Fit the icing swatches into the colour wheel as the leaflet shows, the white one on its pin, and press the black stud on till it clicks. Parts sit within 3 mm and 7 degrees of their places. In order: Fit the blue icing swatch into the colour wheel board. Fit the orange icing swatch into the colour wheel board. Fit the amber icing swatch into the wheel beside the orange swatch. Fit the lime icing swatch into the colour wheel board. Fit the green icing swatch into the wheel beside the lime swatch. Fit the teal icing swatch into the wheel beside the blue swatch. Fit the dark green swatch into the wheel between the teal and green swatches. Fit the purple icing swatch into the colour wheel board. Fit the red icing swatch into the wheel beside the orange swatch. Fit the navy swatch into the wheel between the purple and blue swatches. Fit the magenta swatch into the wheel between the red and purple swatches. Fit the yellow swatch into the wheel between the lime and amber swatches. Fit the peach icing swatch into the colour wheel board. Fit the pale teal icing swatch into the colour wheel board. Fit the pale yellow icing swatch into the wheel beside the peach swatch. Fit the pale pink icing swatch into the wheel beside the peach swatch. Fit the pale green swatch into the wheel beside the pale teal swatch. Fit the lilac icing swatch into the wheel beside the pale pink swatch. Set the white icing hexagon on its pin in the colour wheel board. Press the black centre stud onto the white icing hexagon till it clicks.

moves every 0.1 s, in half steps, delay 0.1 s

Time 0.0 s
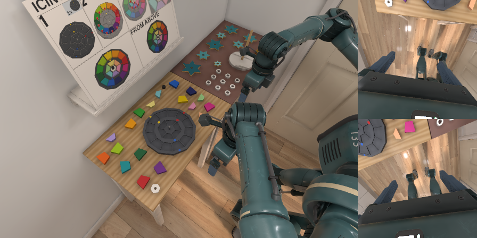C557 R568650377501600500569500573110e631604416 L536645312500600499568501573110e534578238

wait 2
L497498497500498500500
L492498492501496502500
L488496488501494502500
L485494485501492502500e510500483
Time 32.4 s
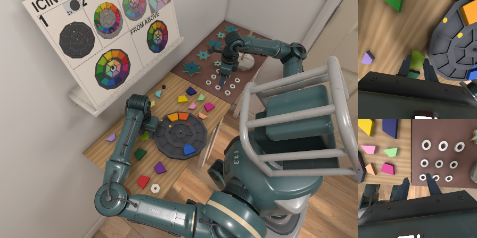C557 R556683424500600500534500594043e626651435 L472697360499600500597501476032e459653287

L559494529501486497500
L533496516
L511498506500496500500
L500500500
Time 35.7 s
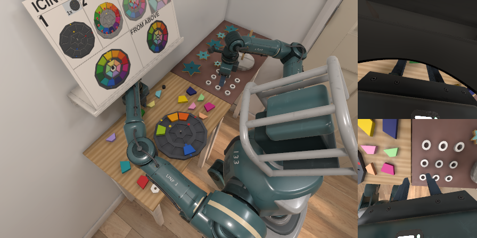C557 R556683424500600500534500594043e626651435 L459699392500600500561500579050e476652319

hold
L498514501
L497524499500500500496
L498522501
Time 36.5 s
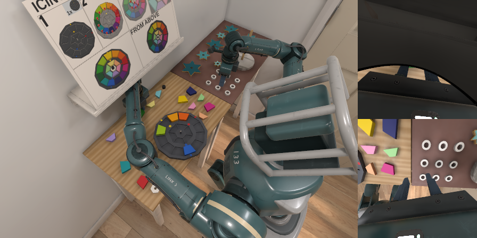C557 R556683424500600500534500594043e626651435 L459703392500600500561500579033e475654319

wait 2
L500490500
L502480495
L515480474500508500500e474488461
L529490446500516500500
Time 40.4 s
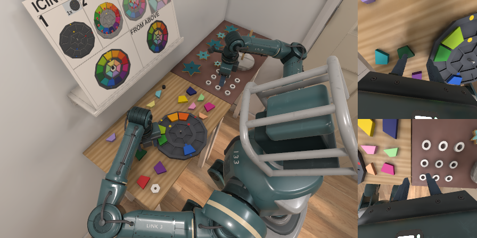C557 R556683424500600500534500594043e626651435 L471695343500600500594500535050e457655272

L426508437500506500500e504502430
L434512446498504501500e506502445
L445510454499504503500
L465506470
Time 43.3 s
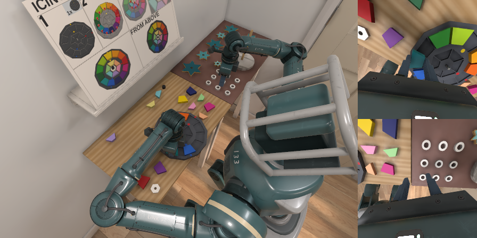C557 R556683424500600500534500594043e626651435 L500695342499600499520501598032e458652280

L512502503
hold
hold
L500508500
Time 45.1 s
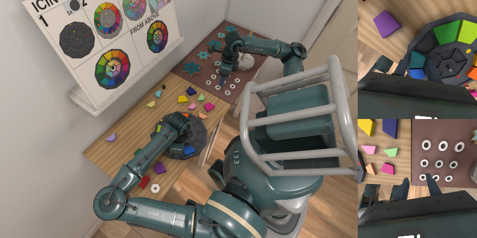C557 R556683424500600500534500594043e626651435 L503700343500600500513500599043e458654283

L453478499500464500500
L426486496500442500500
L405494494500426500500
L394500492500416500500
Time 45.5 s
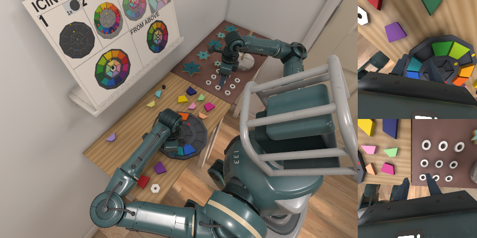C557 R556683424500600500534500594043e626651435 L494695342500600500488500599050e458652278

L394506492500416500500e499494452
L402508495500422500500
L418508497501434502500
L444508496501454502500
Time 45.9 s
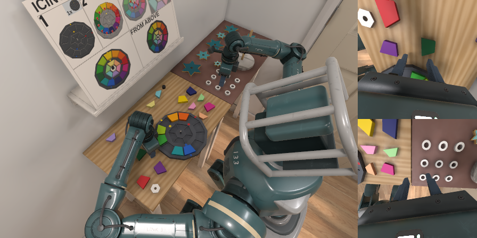C557 R556683424500600500534500594043e626652435 L472696341501600500433501574050e457652268

L473506499
L494502501500496500500
hold
hold
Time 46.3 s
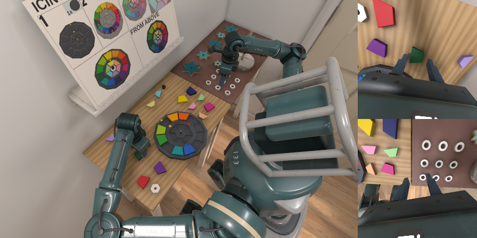C557 R556683424500600500534500594043e626652435 L464698340500600500419500558050e457652266

L502516499
L502532499500500500496
L502530499
L500516500500500500480
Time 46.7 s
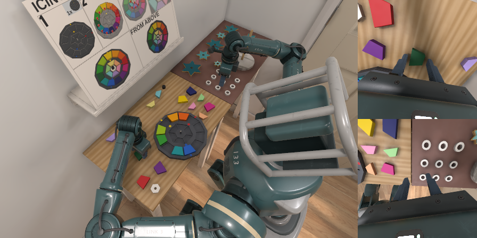C557 R556683424500600500534500594043e626652435 L464702340500600500419500558046e457654266

hold
L500500500
hold
hold
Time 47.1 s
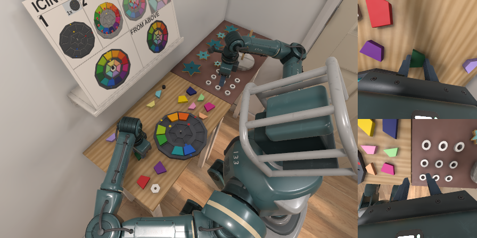C557 R556683424500600500534500594043e626652435 L464703340500600500419500558032e457655266

L500488500
L503476501500504500497
L515472504501526502500
L531474506500552500500
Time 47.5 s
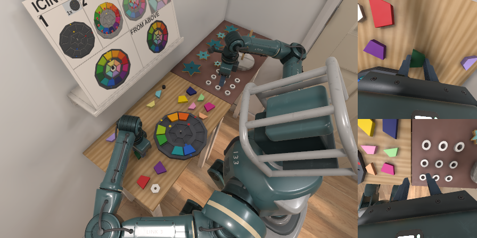C557 R556683424500600500534500594043e626652435 L465700340500600500421500561032e457654266

L546476510500574500500
L556480512500590500500e501488526
L563486514498600501500e500490530
L567490514499606503500e501492532
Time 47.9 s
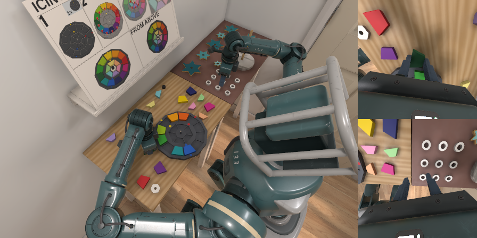C557 R556683424500600500534500594043e626651435 L475695343500600500469500595032e457652270

L566496515500602500500
L561502515500596500500
L552506514500582500500
L542508510500564500500
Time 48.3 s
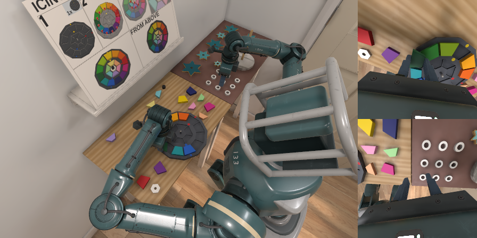C557 R556683424500600500534500594043e626652435 L489694346499600500542500591032e458652278

L522506506500536500500
L507502501
hold
hold
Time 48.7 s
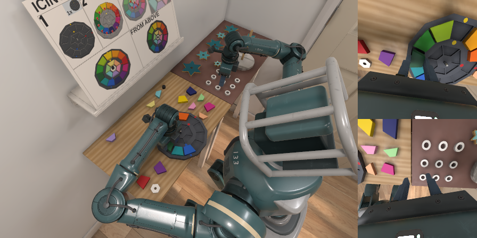C557 R556683424500600500534500594043e626652435 L493695347500600500561500579032e458653282

L500508500
L500518500
L499522498
L497520499
L500512500
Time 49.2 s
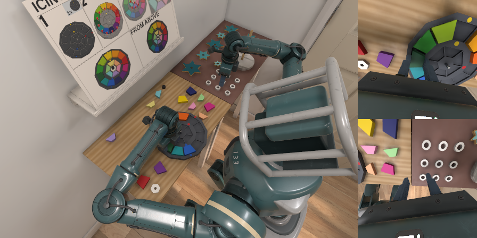C557 R556683424500600500534500594043e626652435 L493698347500600500561500579032e458654281

hold
hold
L500500500500500500511
hold
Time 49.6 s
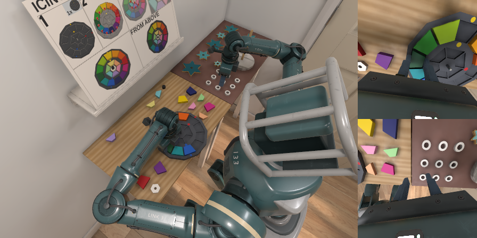C557 R556683424500600500534500594043e626652435 L493700347500600500561500579032e458655281

hold
hold
L500494500
L500482500
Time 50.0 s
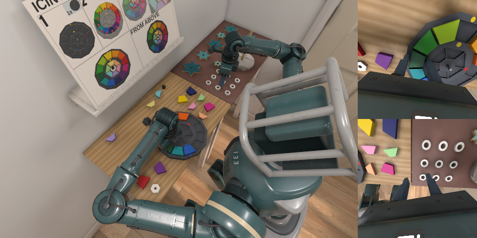C557 R556683424500600500534500594043e626652435 L493700347500600500561500579043e458655281

L494478487500506500507
L486482464500516500500
L479490442500524500500
L474498426500530500500e497500418
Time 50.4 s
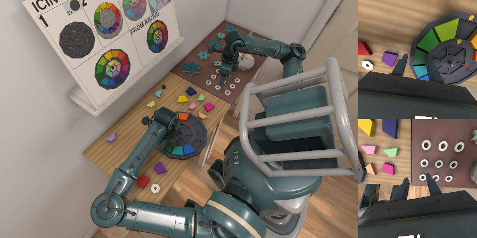C557 R556683425500600500534500594043e626652435 L492696343500600500565500576050e458654278

L473506424500530500500e501504414
L476510432500528500500e506506419
L483510453498520501500
L492504477
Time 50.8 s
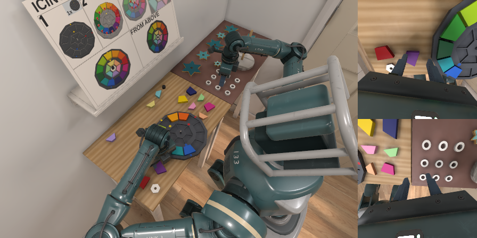C557 R556683424500600500534500594043e626651435 L486697328500600501580500560050e458655259

hold
hold
L501518502
L500532500499500498496
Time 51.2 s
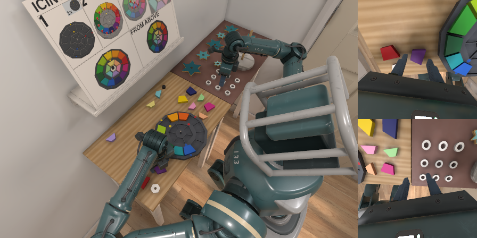C557 R556683424500600500534500594043e626651435 L485697325500600500582500557050e458655256

L500528500
L500516500500500500480
hold
L500500500
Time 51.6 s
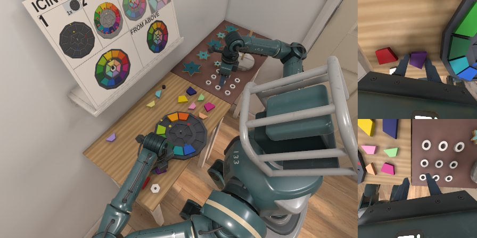C557 R556683424500600500534500594043e626651435 L485703325500600500582500557037e458657256

hold
hold
L500488500
L503474503500502500497
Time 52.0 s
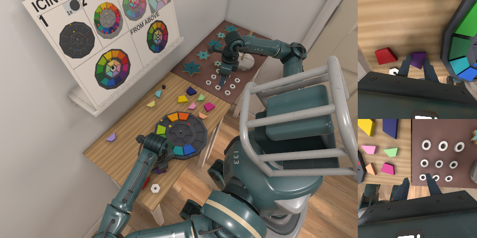C557 R556683424500600500534500594043e626651435 L486703325500600500582500557032e458658256

L521466517500512500500
L542466536500522500500
L564468555500534500500
L578474568500542500500
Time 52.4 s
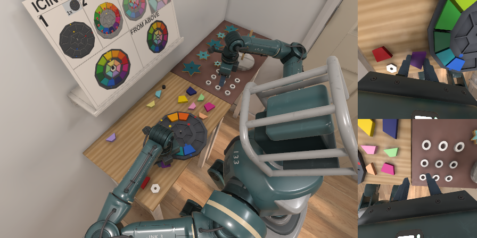C557 R556683424500600500534500594043e626651435 L492695330500600500589500546032e457655263

L591484578500546500500e514480631
L596494584500548500500e527480635
L596502582500546500500e537492628
L589510577502544499500e547502615
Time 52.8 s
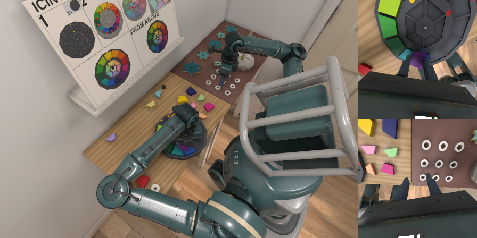C557 R556683424500600500534500594043e626651435 L512692348500600499599500513032e460650290

L575514565502538499500e545504592
L558514551502528499500
L533508529502516499500
hold
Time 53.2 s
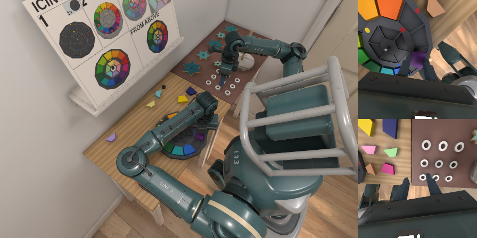C557 R556683424500600500534500594043e626651435 L527695360500600500599500488032e470651311

hold
hold
L499510503
L499520503
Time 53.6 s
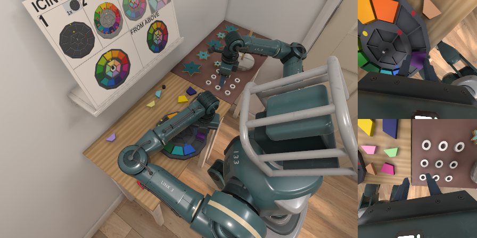C557 R556683424500600500534500594043e626651435 L527695361500600500599500487032e471651312

L500522500
L500520500
L500512500
hold
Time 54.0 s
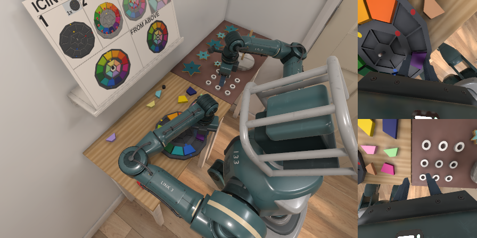C557 R556683424500600500534500594043e626651435 L527700361500600500599500487032e471653312

hold
L500502500500500500511
hold
hold
hold
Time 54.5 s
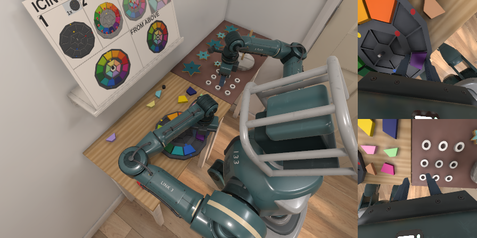C557 R556683424500600500534500594043e626651435 L527700361500600500599500487043e471654312

L500492500
L500482500
L490476491500502500507
L472476477500506500500
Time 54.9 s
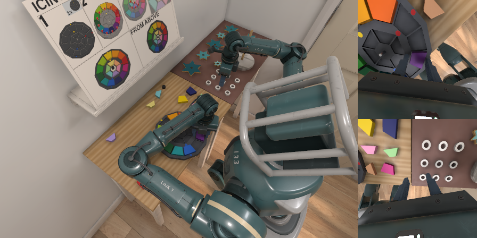C557 R556683424500600500534500594043e626651435 L527698361500600500599500487043e471653312

L452480460500508500500
L436484445500512500500
L425490435500514500500
L415496426498516501500e461492386
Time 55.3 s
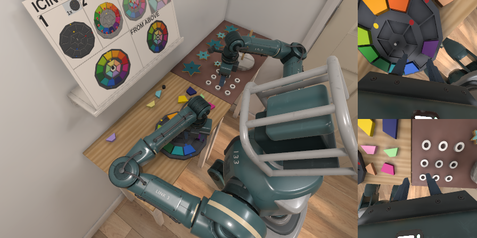C557 R556683424500600500534500594043e626651435 L517694353500600500598500481050e464652301

L407500419498516501500e468482368
L404504418500518500500e480494360
L404508418500518500500e494510363
L405510419498516501500e506516375
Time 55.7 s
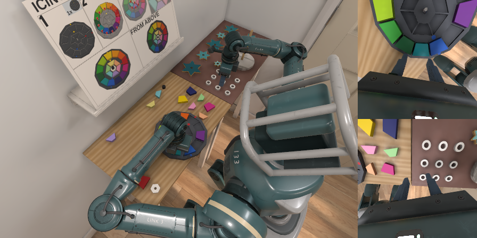C557 R556683424500600500534500594043e626651435 L498694336501600501595500468050e457651273

L412508425499516503500e514514384
L421510430499514503500e521510399
L432512440498512501500e522508422
L445510454498510501500
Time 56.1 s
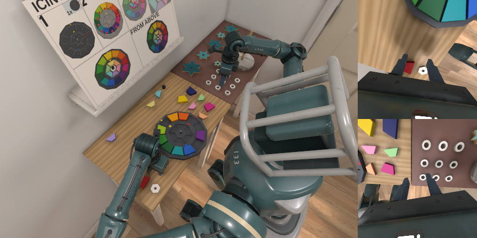C557 R556683424500600500534500594043e626651435 L479696319500600501590500457050e460654247

L465508470498508501500
L485504487
hold
hold
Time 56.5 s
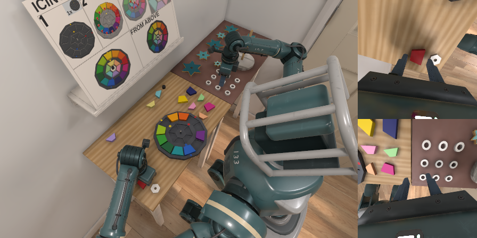C557 R556683424500600500534500594043e626651435 L471697312500600500588499452050e463655239

L498516501
L498532501501502502496
L500530500
L500516500500500500482
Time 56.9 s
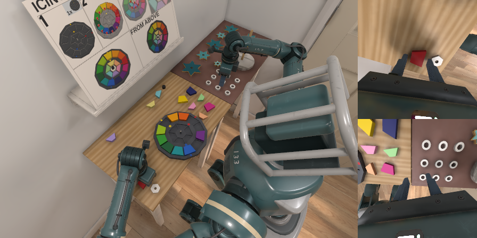C557 R556683424500600500534500594043e626651435 L470701312500600500588500452048e463656238

hold
L500500500
hold
hold
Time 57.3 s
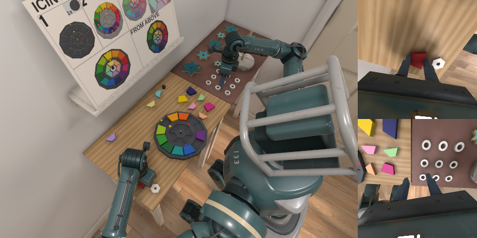C557 R556683424500600500534500594043e626651435 L470703312500600500588500452033e463657238

L500488500
L503476503500498500497
L518470525500486500500
L534470548500472500500
